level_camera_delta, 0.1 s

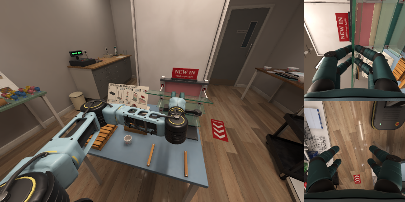R 511 415 -193, 0 100 0, -88 0 47, 68, tips 19 -42 131, 19 42 131, -19 42 131, -19 -42 131. L 121 248 427, 23 8 97, -3 100 -7, 0, tips 19 8 130, 19 -7 131, -19 -8 131, -19 7 130. Base. Head 28 32. Camera 1399, 0 53 85, 100 0 0

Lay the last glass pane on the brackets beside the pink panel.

R500500500500500500501i500500500m500500500r500500500 L533522497515502494500t500482491i500531478m500533476r500469478 B500500500
